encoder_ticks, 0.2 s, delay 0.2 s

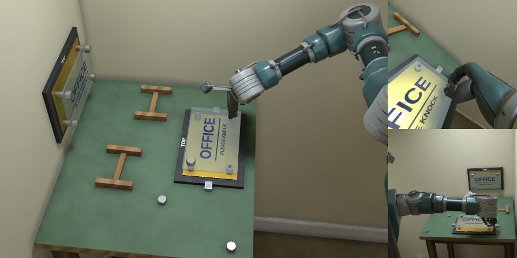R joints 102 109 -125 116 42 -87 120, 263 -565 907, 1 1 -100, -23 -97 -1, 14, tips 22 33 123, 23 62 125, 6 64 124, -10 43 56, -22 42 51. Torso joints 748. Base. Camera 597 399 1919, -15 -67 -73, -98 21 1
3213,3289,621,3363,2527,1058,3419,14,22,33,123,23,62,125,6,64,124,-10,43,56,-22,42,51,748,0,0,2048

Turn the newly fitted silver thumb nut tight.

3189,3123,636,3160,2883,896,3886,0,19,46,119,22,56,123,5,56,121,-10,43,56,-21,42,51,748,0,0,2048
